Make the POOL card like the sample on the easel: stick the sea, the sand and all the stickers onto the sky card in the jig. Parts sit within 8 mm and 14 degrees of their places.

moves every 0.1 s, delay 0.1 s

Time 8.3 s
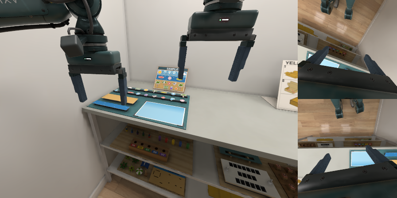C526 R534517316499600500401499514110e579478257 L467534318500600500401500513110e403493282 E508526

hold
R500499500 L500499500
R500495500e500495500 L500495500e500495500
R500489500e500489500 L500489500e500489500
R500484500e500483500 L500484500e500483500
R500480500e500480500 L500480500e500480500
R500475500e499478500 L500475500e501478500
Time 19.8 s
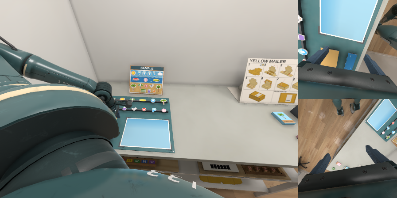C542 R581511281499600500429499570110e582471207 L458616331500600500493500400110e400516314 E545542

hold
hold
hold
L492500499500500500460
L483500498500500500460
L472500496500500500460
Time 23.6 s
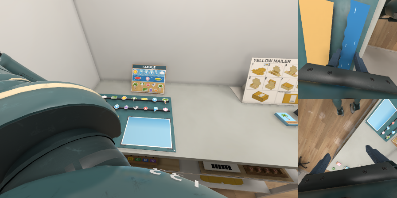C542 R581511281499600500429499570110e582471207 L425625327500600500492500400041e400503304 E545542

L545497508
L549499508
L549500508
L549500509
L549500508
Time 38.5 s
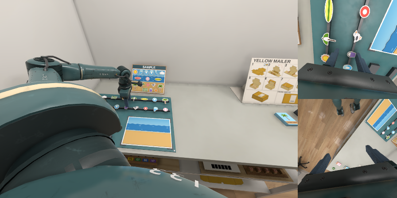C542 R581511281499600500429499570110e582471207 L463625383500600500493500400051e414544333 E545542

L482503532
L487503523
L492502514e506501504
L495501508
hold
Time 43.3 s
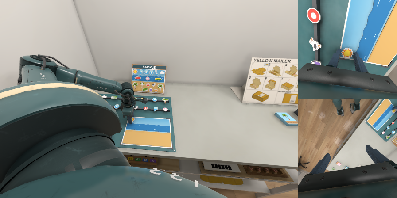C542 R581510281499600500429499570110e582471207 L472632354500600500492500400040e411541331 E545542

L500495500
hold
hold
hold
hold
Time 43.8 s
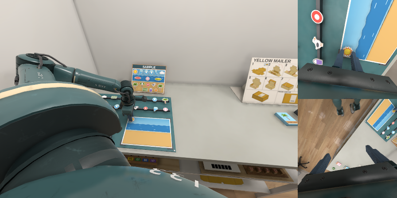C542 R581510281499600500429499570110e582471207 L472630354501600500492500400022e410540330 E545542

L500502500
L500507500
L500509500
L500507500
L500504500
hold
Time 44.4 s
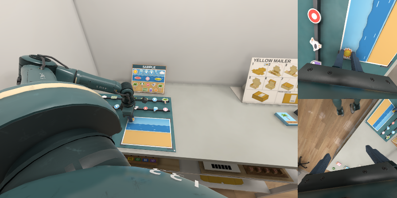C542 R581510281499600500429499570110e582471207 L472633354500600500492500400022e411541331 E545542

hold
L500496500
L501489501500500500529
L509481506
L519480510
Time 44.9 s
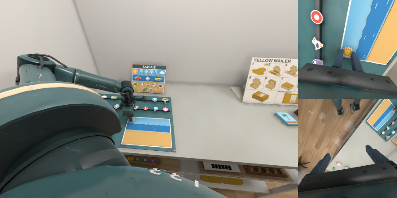C542 R581510281499600500429499570110e582471207 L474628355500600500493500400033e411540330 E545542

L531486516
L539494520
L543498522
L543500522
L541501521e539521516
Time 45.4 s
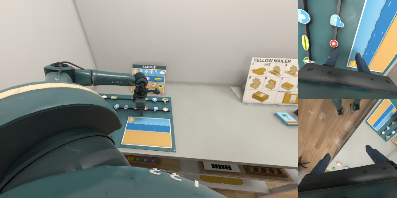C542 R581510281499600500429499570110e582471207 L493625365500600500493500400051e425553338 E545542

L538502519
L530502516
L522503511
L513502507
L507501503
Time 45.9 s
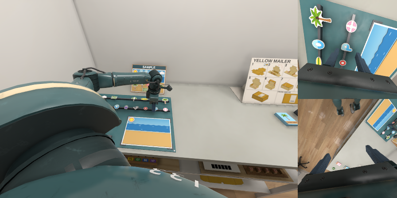C542 R581511281499600500429499570110e582471207 L507626372500600500493500400051e439560343 E545542

L503500502
hold
hold
hold
L501507500500498500500
L502513500500497500500
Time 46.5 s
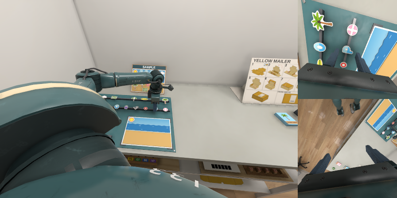C542 R581511281499600500429499570110e582471207 L508627372500600500494500400051e440560343 E545542

L501513500
L500507500
L500503500
hold
hold
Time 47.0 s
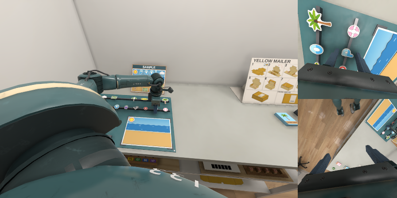C542 R581511281499600500429499570110e582471207 L509631372500600500495500400051e441562343 E545542

L500500500500500500483
hold
hold
hold
L500499501
L500493500
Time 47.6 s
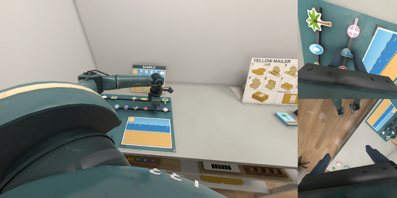C542 R581511281499600500429499570110e582471207 L509631372500600500495500400037e441562343 E545542

L498486498500500500497
L489485491
L477489483
L466495475
L461499471499501500500
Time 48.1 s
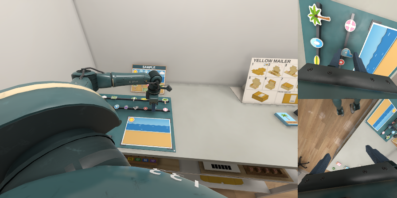C542 R581511281499600500429499570110e582471207 L504625369500600500495501400036e435558342 E545542

L462504470499502500500
L466509473
L472512479
L479513485
L489512491
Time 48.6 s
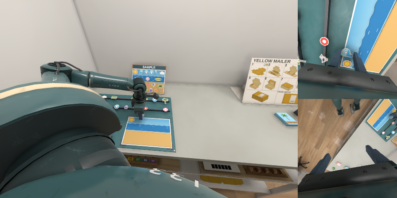C542 R581511281499600500429499570110e582471207 L485629354500600500493500400036e417547334 E545542

L496512496
L500508500500501500500
L500505501
hold
L500501500
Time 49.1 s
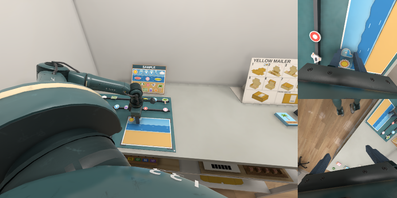C542 R581511281499600500429499570110e582471207 L483633353500600500493500400036e417548334 E545542

hold
hold
L500500500500500500504
hold
hold
hold
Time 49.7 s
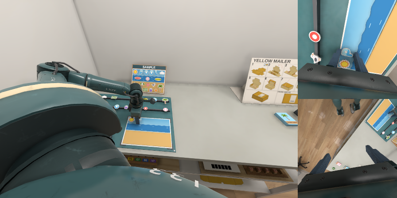C542 R581511281499600500429499570110e582471207 L483633353500600500493500400040e417548334 E545542

L500497500
L500492500
L500491500500500500482
hold
L500499500
hold
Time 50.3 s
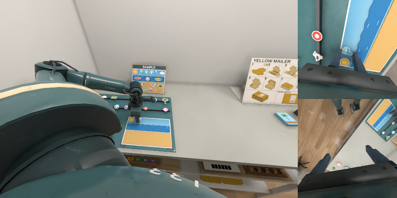C542 R581511281499600500429499570110e582471207 L483631353500600500493500400030e416547334 E545542

hold
hold
L500503500
L500507500
L500509500
L500507500
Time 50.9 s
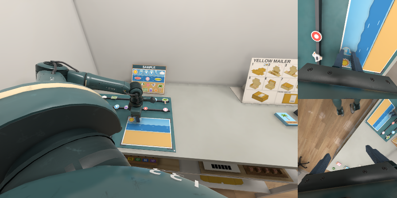C542 R581511281499600500429499570110e582471207 L483632353500600500493500400022e416548334 E545542

L500504500
hold
hold
L500496500
L499489501500500500529
L491481507
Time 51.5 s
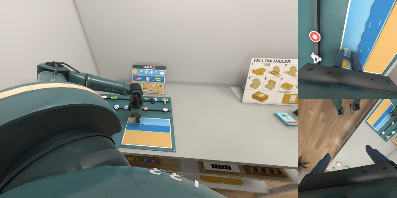C542 R581511281499600500429499570110e582471207 L483632353500600500493500400022e416547334 E545542

L480478513
L468484521
L460493527
L456499529
L456500529
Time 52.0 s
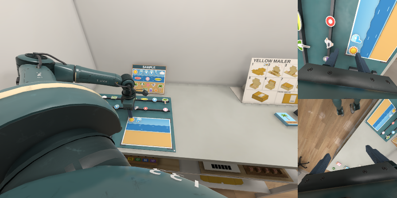C542 R581511281499600500429499570110e582471207 L471625361500600500493500400051e410539330 E545542

L457501529
L460502527
L468503521
L477503515
L486502509
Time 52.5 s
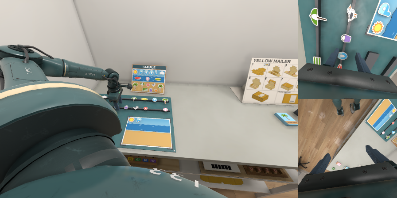C542 R581511281499600500429499570110e582471207 L450625375501600500493500400051e407533326 E545542

L493501505
L497501502
hold
L500500500
hold
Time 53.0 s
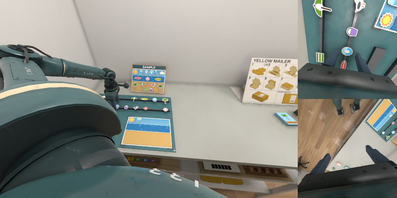C542 R581511281499600500429499570110e582471207 L446626377500600500493500400051e406532326 E545542

hold
L500507500
L499513501
L499513501
L499507500
hold
L500501500
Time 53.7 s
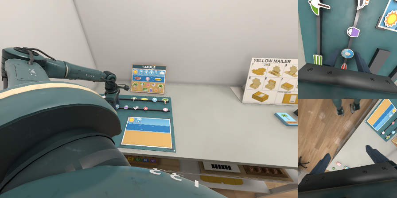C542 R581511281499600500429499570110e582471207 L445630378500600500493500400051e407534327 E545542

L500500500500500500483
hold
hold
hold
L500499500
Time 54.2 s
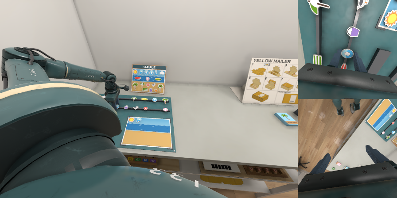C542 R581511281499600500429499570110e582471207 L445630377500600500493500400037e407534327 E545542

L500493500
L502486499
L513485493
L526489486
L537494481
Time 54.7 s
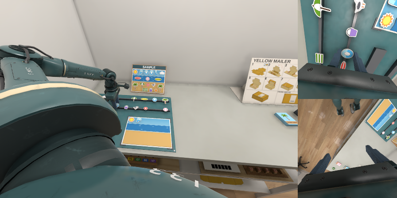C542 R581511281499600500429499570110e582471207 L449625376500600500493500400037e407533326 E545542

L543498477
L546500475
L546500475
L547501475
L546502476
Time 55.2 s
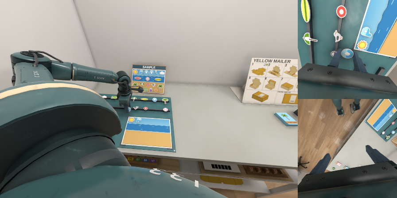C542 R581511281499600500429499570110e582471207 L469625365500600500493500400037e410539330 E545542

L543506477e522524514
L538510479e523523513
L532512483e521519511
L523512487e517517507
L513511494
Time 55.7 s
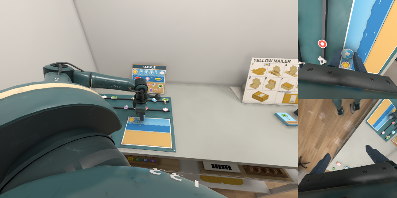C542 R581511281499600500429499570110e582471207 L491628354500600500493500400037e421551337 E545542

L504512497
L500509500
L499506500
hold
hold
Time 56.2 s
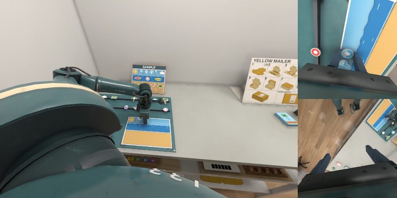C542 R581511281499600500429499570110e582471207 L494633352500600500493500400037e424555337 E545542

hold
L500500500500500500504
hold
hold
hold
L500497500
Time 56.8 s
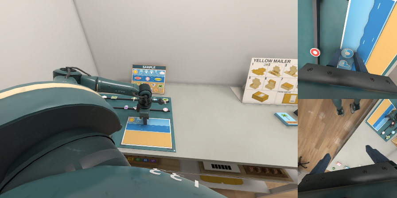C542 R581511281499600500429499570110e582471207 L494633352500600500493500400041e424555337 E545542

L500492500
L500491500500500500482
L500495500
hold
hold
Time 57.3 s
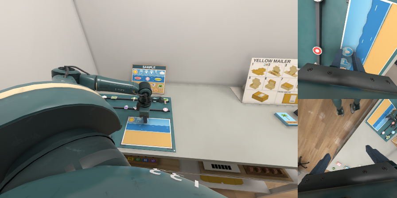C542 R581511281499600500429499570110e582471207 L494631352500600500493500400023e423554337 E545542

hold
hold
L500502500
L500507500
L500509500
L500507500
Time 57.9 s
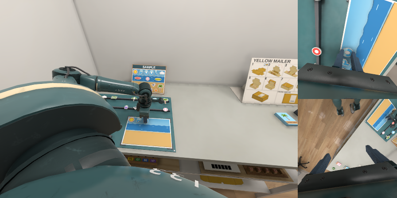C542 R581511281499600500429499570110e582471207 L494633352500600500492500400023e424555337 E545542

L500504500
hold
hold
L500497500
L501489502500500500529
L504480511
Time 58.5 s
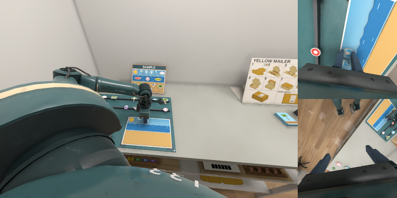C542 R581511281499600500429499570110e582471207 L494633352500600500492500400023e424555337 E545542

L508478522
L513485536
L516494546
L517499551
L518500551
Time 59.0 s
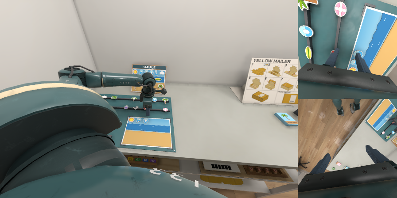C542 R581511281499600500429499570110e582471207 L499625368500600500493500400051e433557341 E545542

L517501549
L516502546
L513502537
L509502527
L505502516
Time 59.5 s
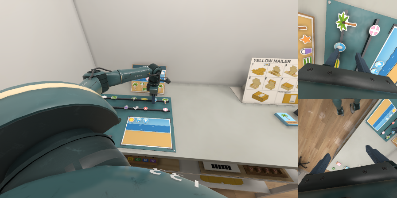C542 R581511281499600500429499570110e582471207 L507625391500600499493499400051e450561345 E545542

L503502509
hold
L501500502
hold
hold
hold
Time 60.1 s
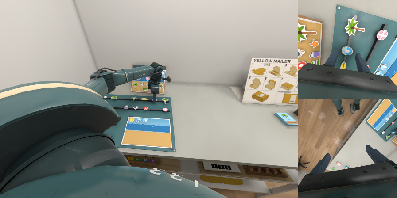C542 R581511281499600500429499570110e582471207 L508626394500600500493500400051e452561345 E545542

L500507501
L500513501
L500512501
L500507501
L500503500
hold
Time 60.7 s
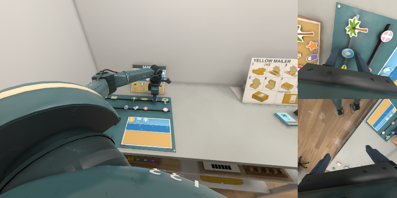C542 R581511281499600500429499570110e582471207 L508630395500600500493500400051e454563345 E545542

hold
L500500500500500500483
hold
hold
hold
L500499501
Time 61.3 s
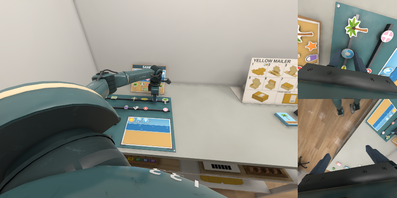C542 R581511281499600500429499570110e582471207 L508630395500600500492500400037e454563345 E545542

L500493500
L500486497
L499485485
L496489471
L495494459
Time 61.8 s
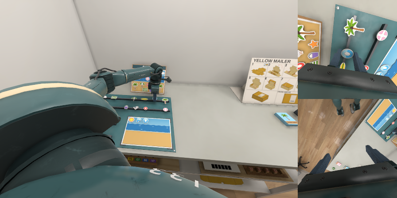C542 R581511281499600500429499570110e582471207 L508625391500600500492500400037e448561345 E545542

L494498451
L494501448
L494503448
L495506451
L495510455
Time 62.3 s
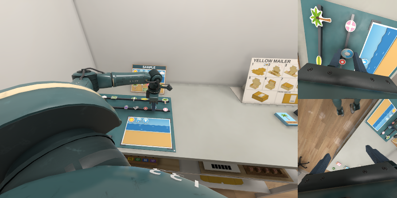C542 R581511281499600500429499570110e582471207 L505625366500600501492501400037e434559341 E545542

L496512464
L497512473
L499512485
L500512495e502500501
L500509500e502500501
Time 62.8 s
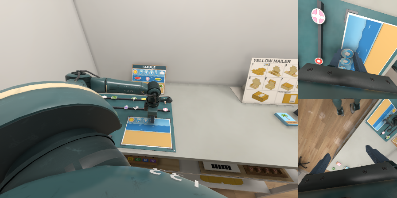C542 R581511281499600500429499570110e582471207 L504631351500600501492501400037e432560340 E545542

L500505501
hold
hold
hold
L500500500500500500504
hold
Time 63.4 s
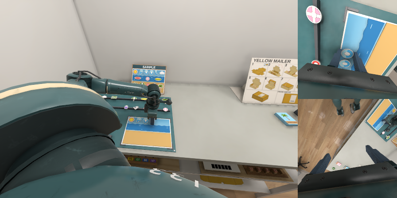C542 R581511281499600500429499570110e582471207 L504633351500600500492500400037e432560340 E545542

hold
hold
L500497500
L500492500
L500491500500500500482
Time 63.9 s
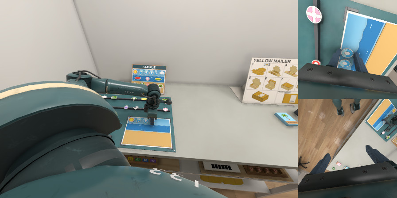C542 R581511281499600500429499570110e582471207 L504632351500600500492500400041e432560340 E545542

hold
L500499500
hold
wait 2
L500502500
L500506500
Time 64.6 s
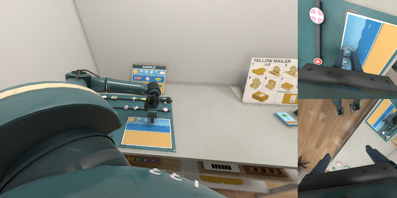C542 R581511281499600500429499570110e582471207 L504630351500600500492500400023e431559340 E545542

L500509500
L501508500
hold
L500504500
hold
